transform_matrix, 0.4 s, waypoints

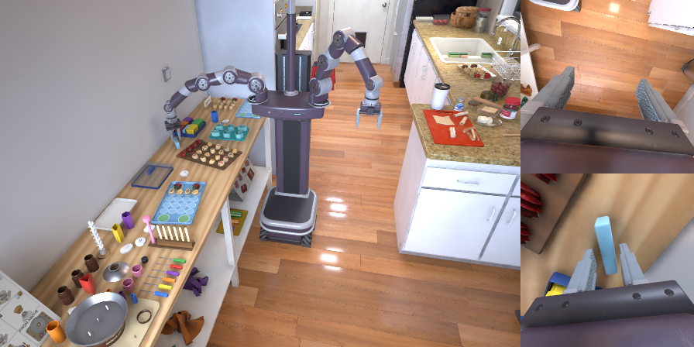R 192 -717 60, 0 -1 -100, 58 -81 0, 37. L 296 456 293, 0 0 -100, 0 100 0, 94. Base. Camera 1981 324 1154, -79 -21 -58, -23 97 -5
right matrix: 0.814 0.581 -0.001 0.192 0.581 -0.814 -0.007 -0.717 -0.005 0.005 -1.000 0.060; gripper: 0.037
left matrix: -1.000 0.000 -0.002 0.296 0.000 1.000 0.000 0.456 0.002 0.000 -1.000 0.293; gripper: 0.094
base: 0.000 0.000 0.000

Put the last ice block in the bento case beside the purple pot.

right matrix: 0.814 0.581 -0.002 0.192 0.581 -0.814 -0.007 -0.717 -0.006 0.005 -1.000 0.052
left matrix: -1.000 0.000 -0.001 0.296 0.000 1.000 0.000 0.456 0.001 0.000 -1.000 0.293
